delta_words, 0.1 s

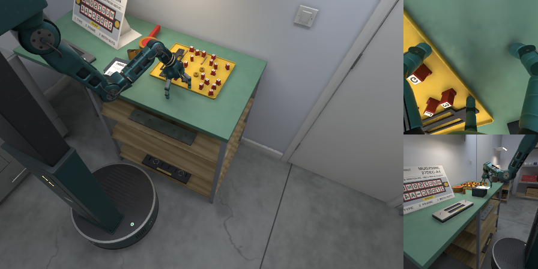R -90 916 909, 1 100 0, -100 1 -8, 126, tips 0 -72 152, 61 35 153, -62 36 153. Base. Camera 1836, 4 82 56, 100 -5 0

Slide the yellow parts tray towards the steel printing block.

R left 17 near 35 tipaway 0 close 1t500501500i500500500m501499499 B500500500
